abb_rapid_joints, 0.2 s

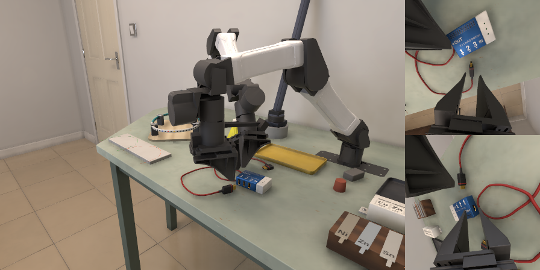R joints 59 26 106 11 94 -108, 375 113 41, 38 49 -79, -14 -81 -57, 27. L joints 23 48 51 81 90 -10, 451 143 56, -1 1 -100, 55 84 0, 28. Camera 894 504 367, -65 -67 -35, -71 70 -1
T_ROB_R: MoveAbsJ [58.6,26.1,105.6,10.6,93.8,-107.7], vmax, fine, tool0;
T_ROB_R: g_MoveTo 27.2;
T_ROB_L: MoveAbsJ [23.0,48.4,51.1,81.4,90.3,-10.3], vmax, fine, tool0;
T_ROB_L: g_MoveTo 27.7;

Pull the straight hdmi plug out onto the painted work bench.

T_ROB_R: MoveAbsJ [59.0,20.2,107.8,13.2,93.8,-107.4], vmax, fine, tool0;
T_ROB_L: MoveAbsJ [22.4,43.0,53.8,80.6,90.3,-11.1], vmax, fine, tool0;
